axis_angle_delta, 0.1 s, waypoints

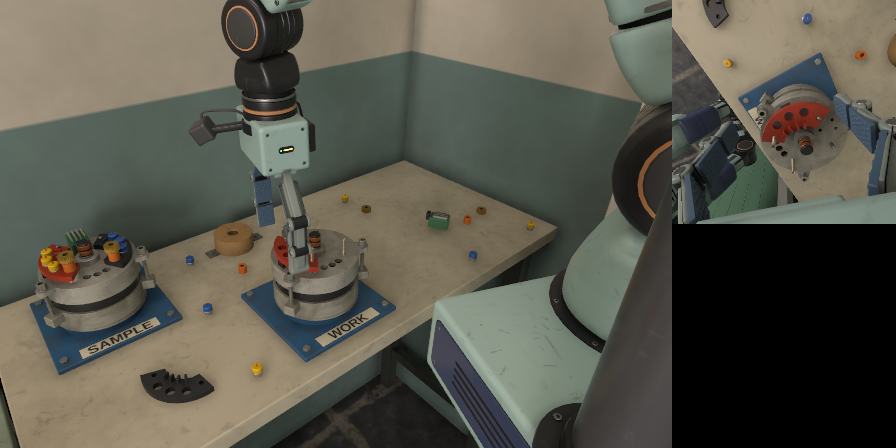R 359 257 145, 0 -1 -100, 99 16 0, 118. Base. Camera -203 349 513, 82 -25 -52, -29 -96 0

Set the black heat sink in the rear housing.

position: -2.6 4.9 -0.3; rotation: 0.00 -0.01 -1.00 30.6
base: 0.0 0.0 0.0
